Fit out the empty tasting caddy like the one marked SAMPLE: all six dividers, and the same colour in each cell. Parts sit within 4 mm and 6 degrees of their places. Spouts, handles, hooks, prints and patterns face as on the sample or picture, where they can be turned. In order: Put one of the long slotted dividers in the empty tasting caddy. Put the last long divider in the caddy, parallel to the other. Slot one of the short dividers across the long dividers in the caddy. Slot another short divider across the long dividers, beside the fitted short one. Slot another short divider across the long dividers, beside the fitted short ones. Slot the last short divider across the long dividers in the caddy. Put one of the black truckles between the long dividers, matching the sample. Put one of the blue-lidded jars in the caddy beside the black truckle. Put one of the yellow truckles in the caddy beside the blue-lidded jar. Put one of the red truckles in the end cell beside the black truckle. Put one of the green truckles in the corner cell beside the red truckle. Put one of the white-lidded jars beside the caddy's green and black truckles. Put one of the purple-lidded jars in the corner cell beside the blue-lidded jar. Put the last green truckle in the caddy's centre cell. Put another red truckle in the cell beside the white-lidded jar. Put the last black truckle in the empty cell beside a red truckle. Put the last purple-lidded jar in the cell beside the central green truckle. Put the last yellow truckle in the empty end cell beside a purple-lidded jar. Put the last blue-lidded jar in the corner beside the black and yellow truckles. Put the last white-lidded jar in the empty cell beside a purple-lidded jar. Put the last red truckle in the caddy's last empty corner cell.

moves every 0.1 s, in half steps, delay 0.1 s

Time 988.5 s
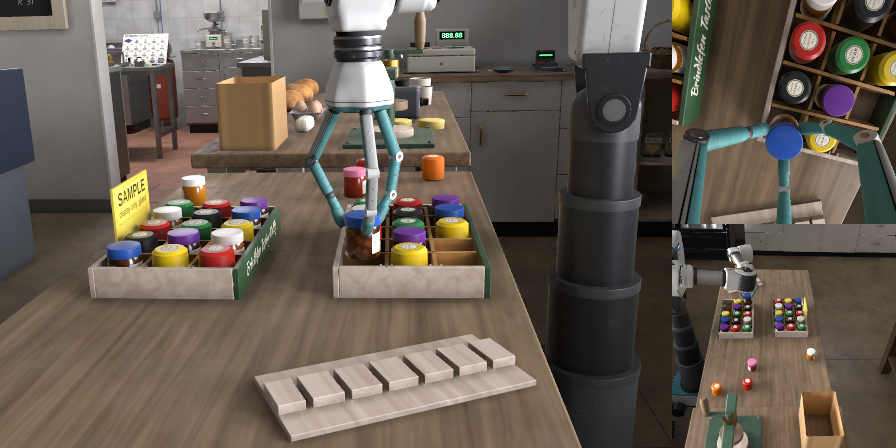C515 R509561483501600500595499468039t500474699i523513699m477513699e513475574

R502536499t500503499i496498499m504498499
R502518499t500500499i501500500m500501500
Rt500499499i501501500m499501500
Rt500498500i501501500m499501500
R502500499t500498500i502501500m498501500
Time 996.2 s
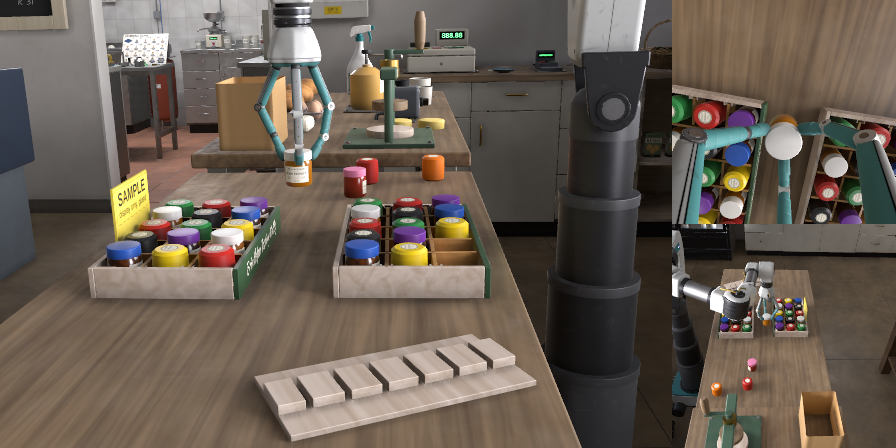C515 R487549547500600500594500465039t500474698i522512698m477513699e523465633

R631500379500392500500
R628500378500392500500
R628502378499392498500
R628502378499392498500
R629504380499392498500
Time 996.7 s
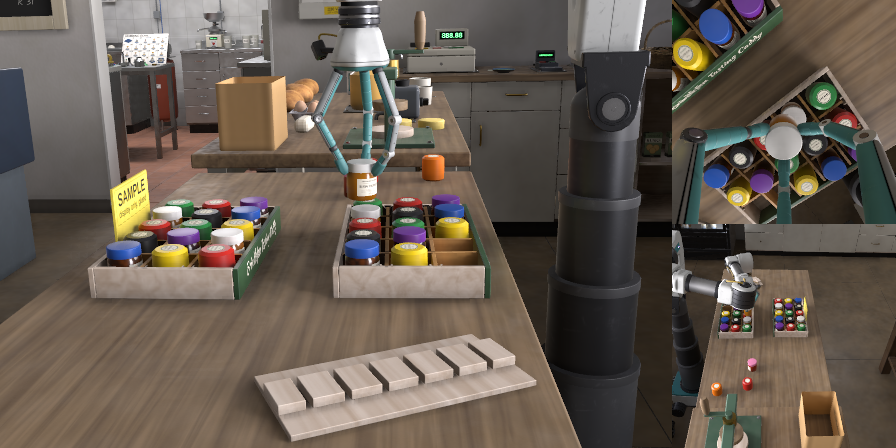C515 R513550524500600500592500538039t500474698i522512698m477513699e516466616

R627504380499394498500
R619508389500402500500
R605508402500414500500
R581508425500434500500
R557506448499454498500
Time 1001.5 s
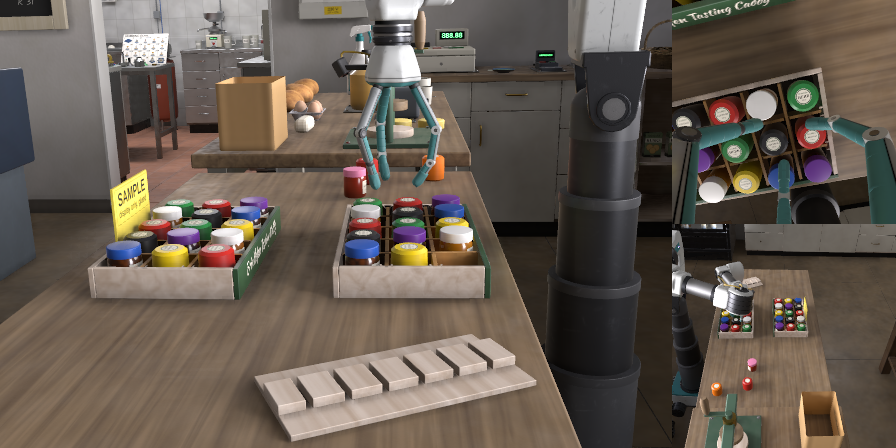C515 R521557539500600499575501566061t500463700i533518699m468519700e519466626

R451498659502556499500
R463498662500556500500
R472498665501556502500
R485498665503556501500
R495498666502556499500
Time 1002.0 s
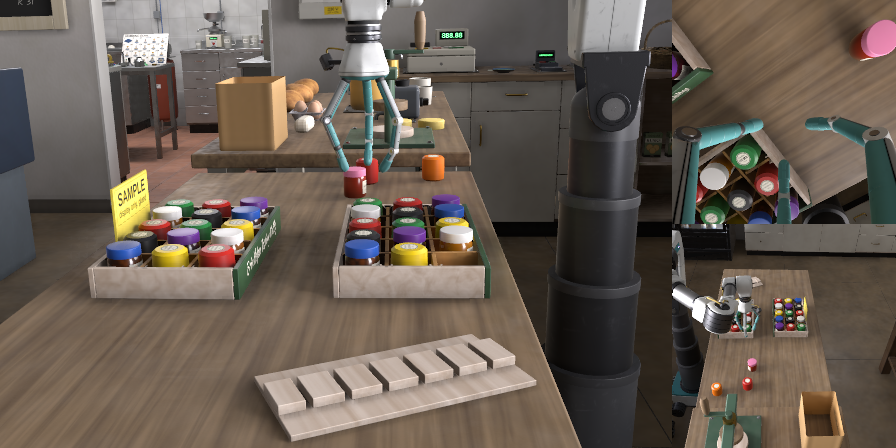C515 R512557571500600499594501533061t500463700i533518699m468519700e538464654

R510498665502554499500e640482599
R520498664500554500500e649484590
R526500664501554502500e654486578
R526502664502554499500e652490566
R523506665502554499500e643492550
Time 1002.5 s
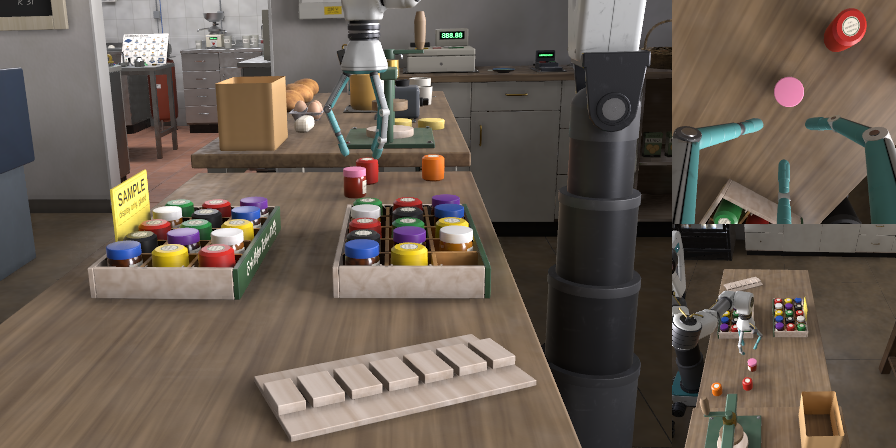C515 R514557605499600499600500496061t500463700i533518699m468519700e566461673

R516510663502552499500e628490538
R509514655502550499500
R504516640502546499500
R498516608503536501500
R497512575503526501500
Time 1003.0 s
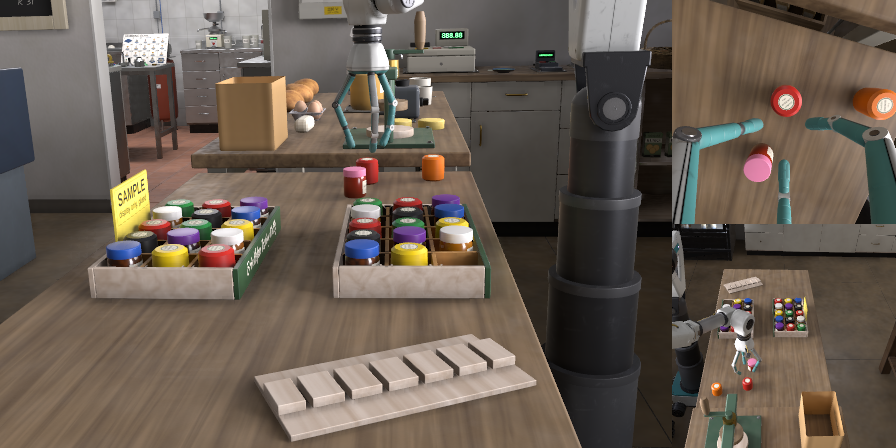C515 R516560636500600500592500462061t500463700i533518699m468519700e590459681

R497506541
hold
R499498504500502500500
R502498499
hold
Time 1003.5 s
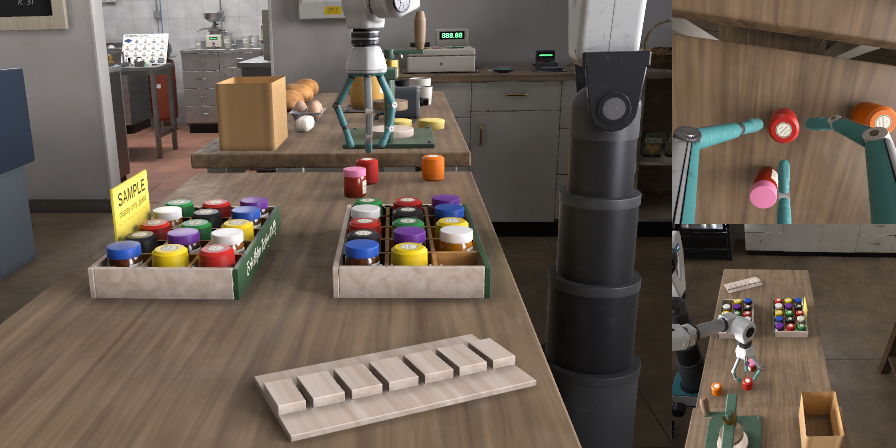C515 R516561643500600500589500454061t500463700i533518699m468519700e594459682

hold
R501516497
R499534498
R499550498
R499554498t500503500i498499501m503498500
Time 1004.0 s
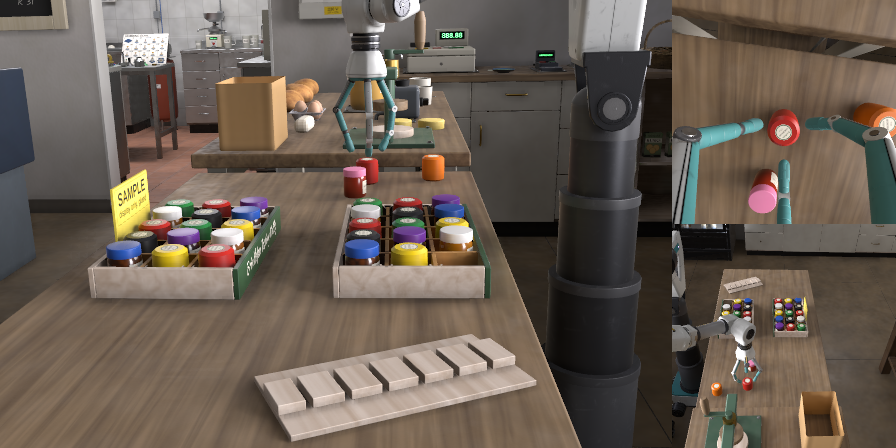C515 R516564643500600500589500454061t500463700i533518699m468519700e594460681

R501542497t500505500i496498501m505497500
R503524497t500505500i496498500
Rt500505500i495497500m505497500
Rt500505500i495497500m505497500
Rt500505500i495497500m505497500
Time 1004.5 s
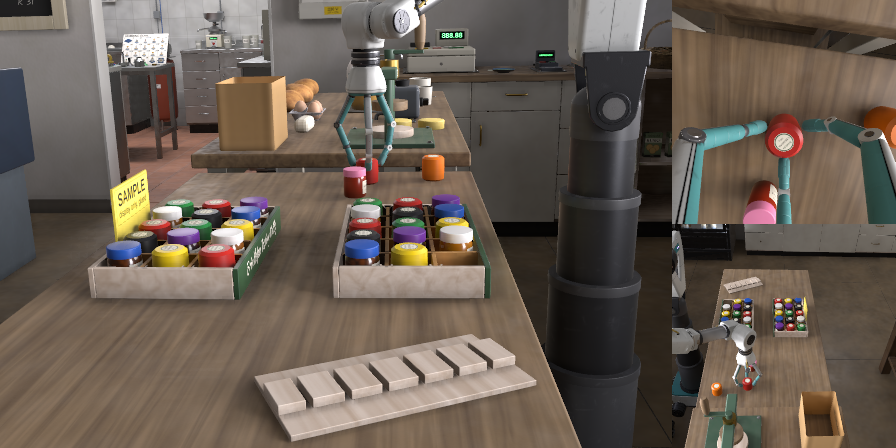C515 R516571643500600500589500454049t500469700i528516700m474515700e591462681

R501498497t500505500i495497500m505497500
Rt500504499i494497498m506497498
Rt500512496i484491495m516491494
R501496497t500519494i475486491m525485491
R501482497t500521493i473485490m527484489
R501462496t500520494i473485490m527484490
R500428487500504500500
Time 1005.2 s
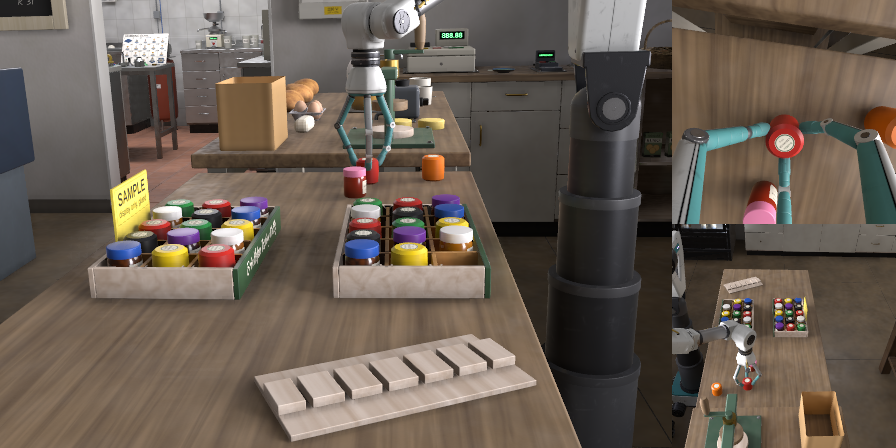C515 R516571643500600500589500454040t500474699i524514699m477514699e591462681

R499400473500512500500
R498392435500526500500e492472501
R494404399500542500500e462480493
R489434363500556500500e424484485
R488464342499566498500e400498476
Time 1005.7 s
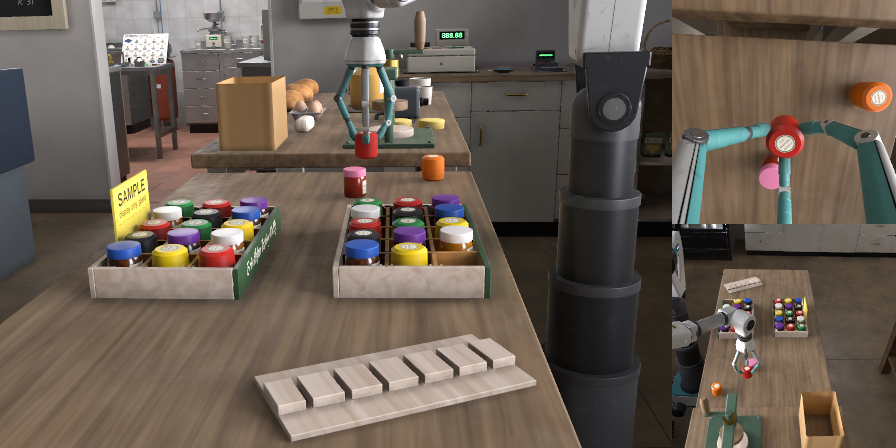C515 R515554636499600500583501444040t500475698i524514699m477514699e591458681

R486482330499570498500e382506467
R489492325499572498500e372512456
R493496324500574500500e366514443
R497496324500576500500
R505498324500576500500
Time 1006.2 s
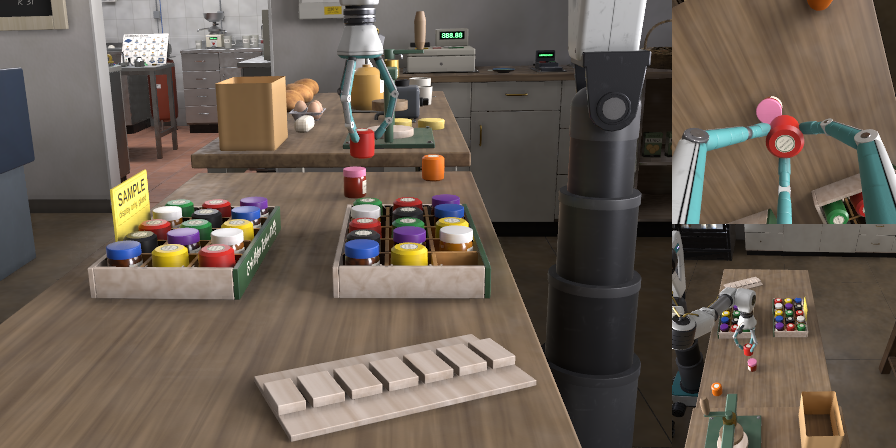C515 R512550604500600500549500413040t500475698i523514699m477514699e567459674

R512498324500576500500
R520498325498576501500
R527498325498578501500e387534392
R536498326498578501500e392530384
R543496328498578501500e401536372
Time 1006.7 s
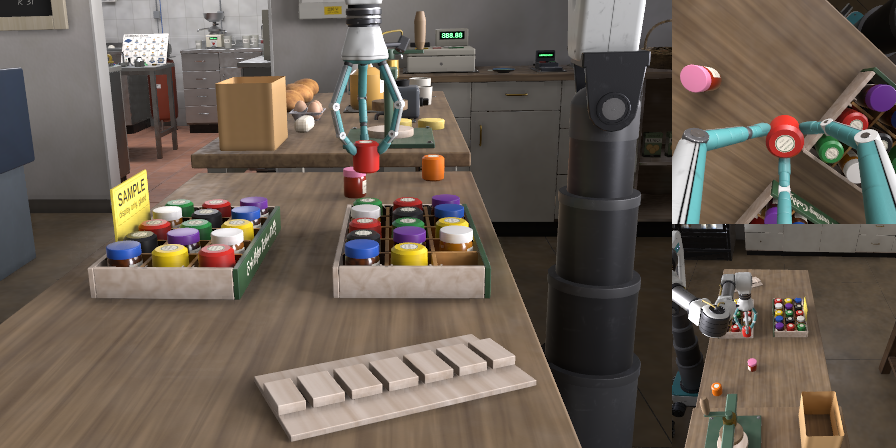C515 R514550569500600501500501400040t500475698i523514699m477514699e540465655

R550498330500576500500e410540365
R556498332498576501500e422544357
R561498333498576501500e432544350
R563498334498576501500
R563500334498574501500
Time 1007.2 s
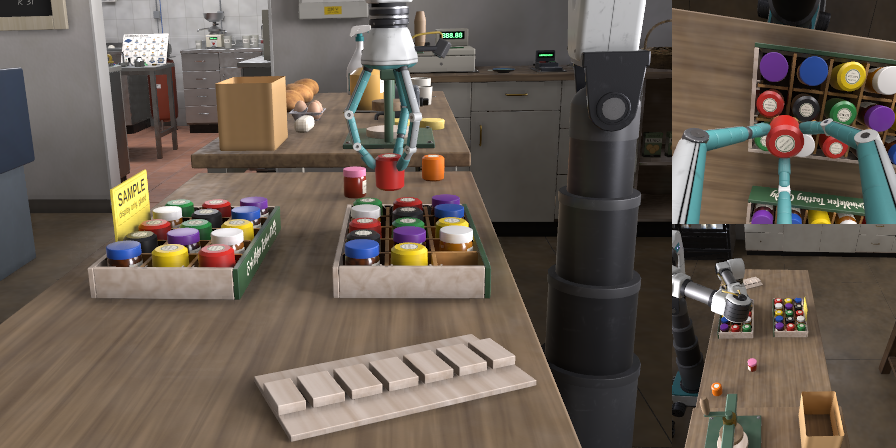C515 R523550536500600500450500413040t500475698i523514699m477514699e521472626

R563502334500574500500
R561502333500574500500
R560504335500574500500
R552508344498570501500
R544510359498564501500
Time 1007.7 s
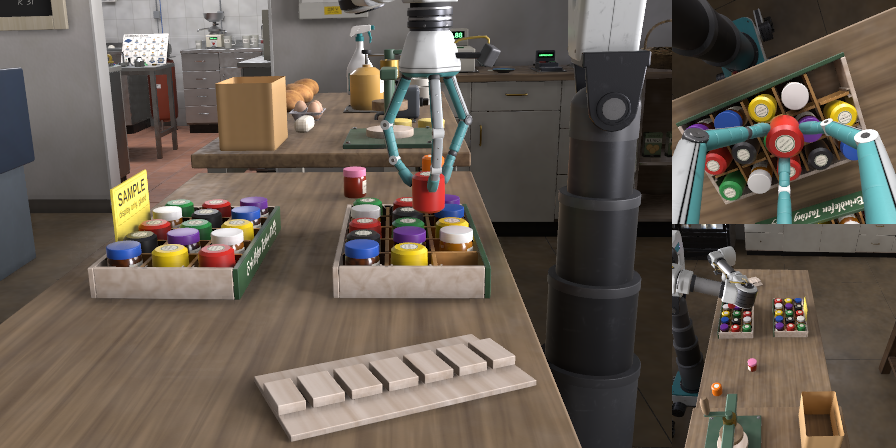C515 R534551503500600501414501449040t500475698i523514699m477514699e514481592

R531510389498550501500
R521506422498536501500
R510504455
R506500479498510501500
Rt500518495
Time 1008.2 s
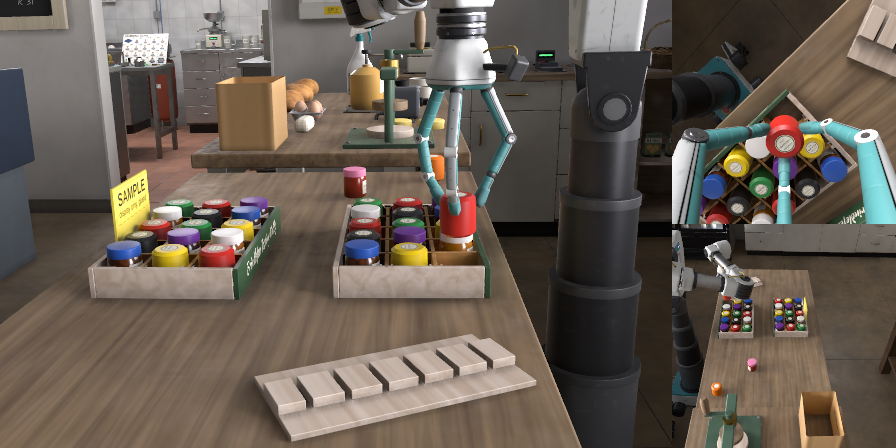C515 R540553482501600500402501479040t500475698i523514699m477514699e517486571

hold
hold
R502498499
R502502499t500516496i476486492m525486491
R504516499501500504500t500513497i479488493m521488492
R504536499t500511497i481490494m519489493
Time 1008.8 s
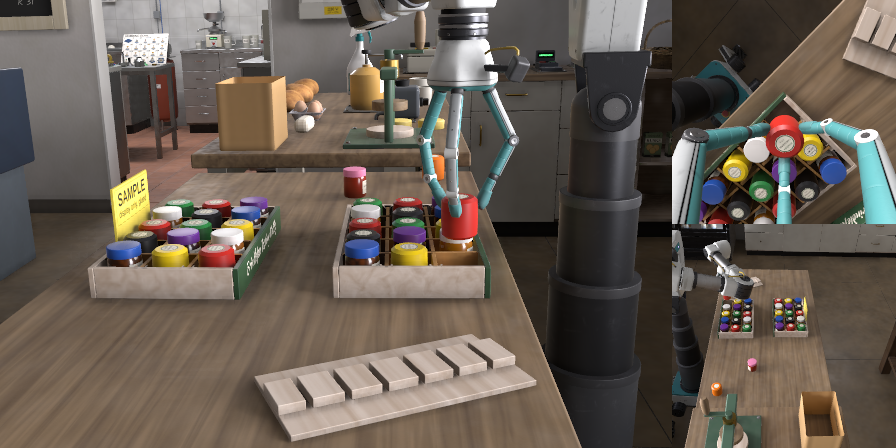C515 R540553481500600500402500481040t500475698i524514699m478514699e517487570

R504560499501498504500t500510498i483491495m517490494
R504576499t500510498i484492495m516491495
R502572499t500509498i485492495m515491495e509524501
R502558499501500502500t500507499i489494497m511494497
R502536499t500502499i496498499m504498499
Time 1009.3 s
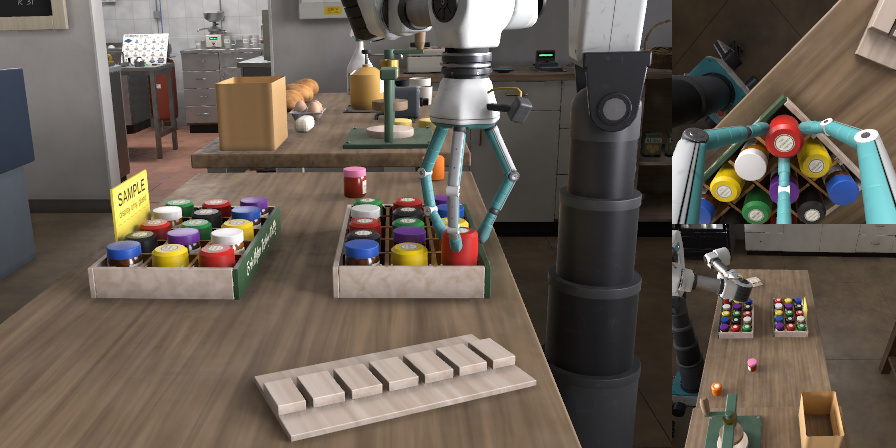C515 R541566481499600501402499480041t500473699i524514699m477513699e519491569

R502520499t500500499i501500500m500501500
Rt500499500i501501500m499501500
Rt500499500i501501500m499501500
Rt500498500i502502500m499501499
Rt500495500i504503500m497502499
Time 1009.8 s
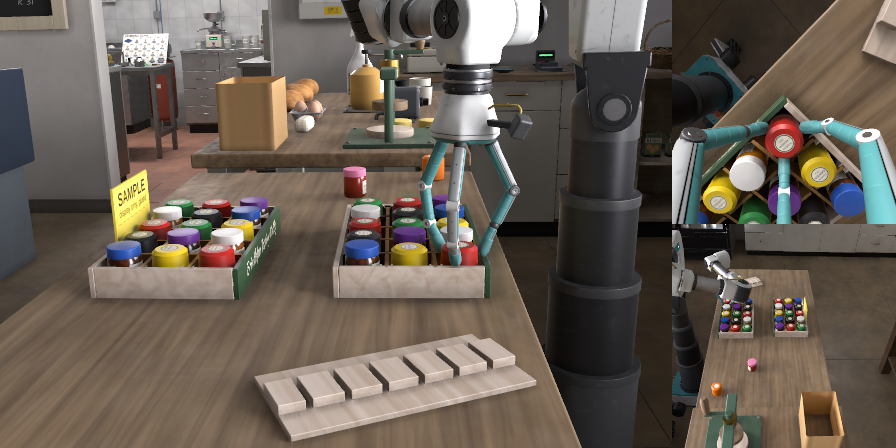C515 R541569481498600500402498481045t500472699i525514699m475515700e519492569

Ri505503500
Rt500495501i505503501
R502498499i504502501m500500501
R502486499
R502468499t500497500
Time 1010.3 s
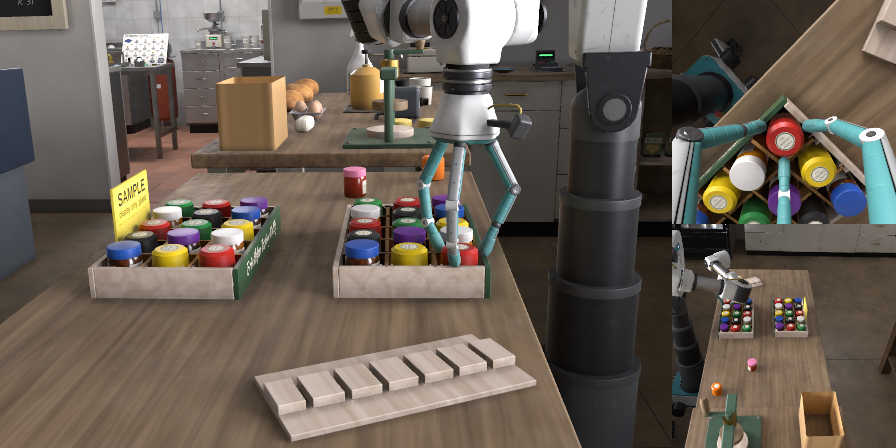C515 R541569481498600501402498481053t500467699i529517699m472517699e519493569

R503434501t500499500i501500500m499500500
R506402504500500500500t500501500i499499500
R514378517
R523368530499500498500t500497500i502501500m496502500e477440518
R530372547t500491500i507504500m491505500e470414529
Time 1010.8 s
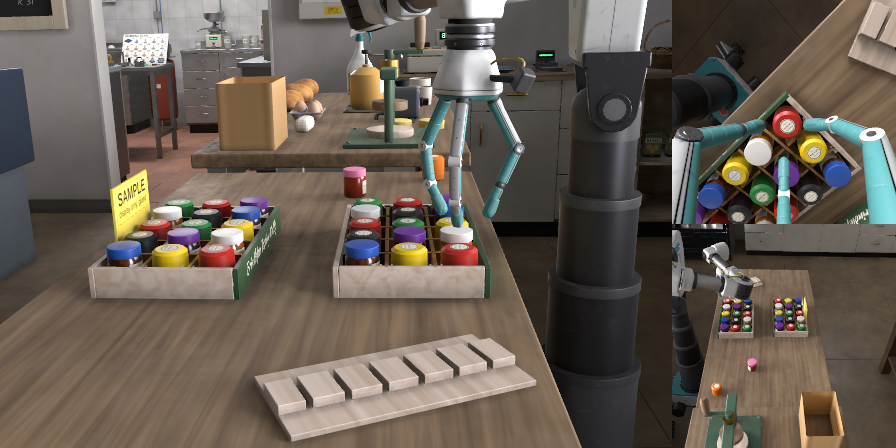C515 R542553482498600500402498481055t500467699i530517700m471517699e517488570

R536384558501500497500t500485500i512507500m487507500e471412535
R536412553501500497500t500486500i512507500m487507500e479430532
R529440543m492505500e485444530
R519466525501500497500e491460518
hold
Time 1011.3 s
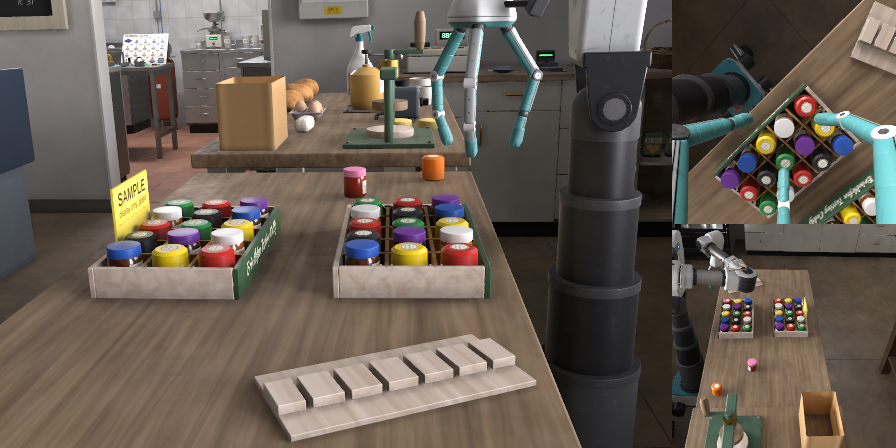C515 R548535492499600500402499480088t500449699i544525700m456525699e512473576

hold
hold
hold
hold
hold
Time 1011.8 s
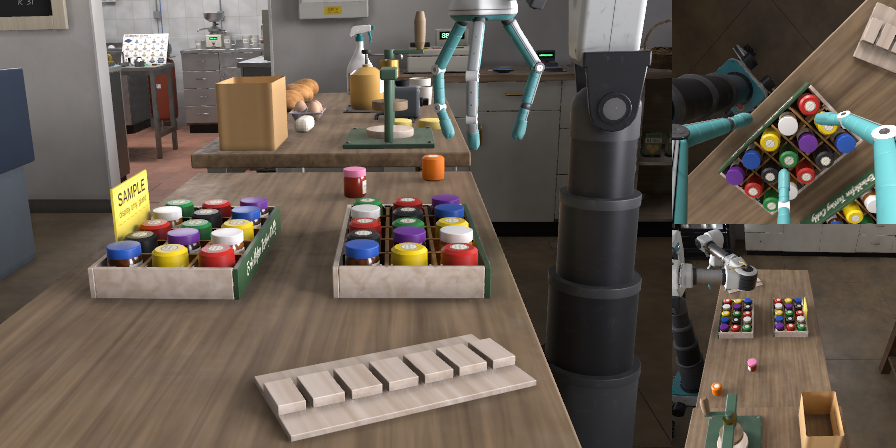C515 R548533493500600500402500480089t500449699i544525700m456526699e512470577

hold
hold
hold
hold
hold
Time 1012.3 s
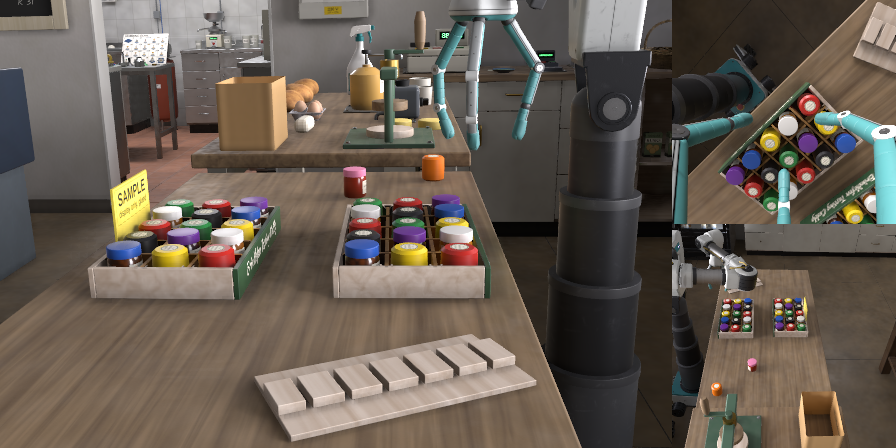C515 R548533493500600500402500480089t500449699i544525700m456526699e512470577

done
